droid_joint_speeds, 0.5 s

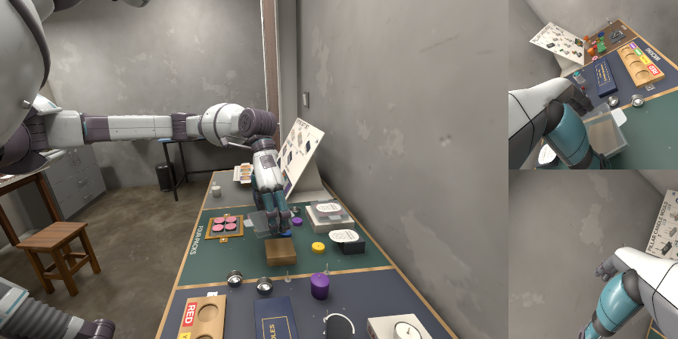R joints 97 57 -31 132 -147 89 -30, 711 -262 559, 85 52 -5, 50 -84 -21, 119, tips 21 -14 152, 30 130 154, 6 130 155. L joints 108 31 -80 94 97 -62 -27, 725 -66 115, 1 0 -100, -7 100 0, 90, tips 21 -4 153, 30 -114 154, 6 -114 154. Torso joints 420. Camera 609 -574 438, 16 93 -34, 98 -20 -8

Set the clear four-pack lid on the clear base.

[0.00, 0.00, 0.00, 0.00, 0.00, 0.00, 0.00, 0.00, 0.000, 0.000, 0.000, 0.000, 0.000, 0.000, 0.000, 0.000, 0.000, 0.08, 0.27, -0.08, 0.44, -0.50, 0.12, 1.05, 0.37, 0.000, 0.000, 0.000, 0.000, 0.000, 0.000, 0.000, 0.000, 0.000, 0.001]
